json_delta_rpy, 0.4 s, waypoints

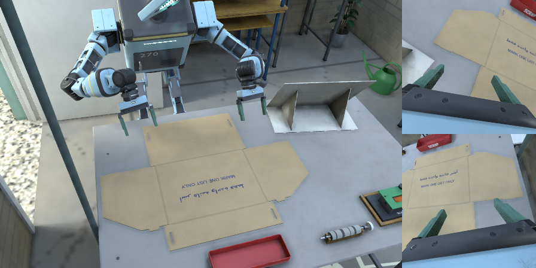R 662 -171 179, 62 15 -77, 14 -99 -9, 110. L 640 332 125, 60 5 -80, 19 -98 8, 110. Base. Camera 1626 -221 1108, -67 21 -71, 27 96 3

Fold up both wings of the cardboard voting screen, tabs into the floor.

{"right": {"position": {"x": 82.1, "y": -31.7, "z": -60.7}, "rotation": {"roll": -0.9, "pitch": 4.5, "yaw": -21.7}}, "left": {"position": {"x": 116.1, "y": -15.2, "z": -35.8}, "rotation": {"roll": 3.5, "pitch": 8.9, "yaw": 9.9}}, "base": {"forward": 0.0, "left": -0.1, "turn_left": 0.0}}
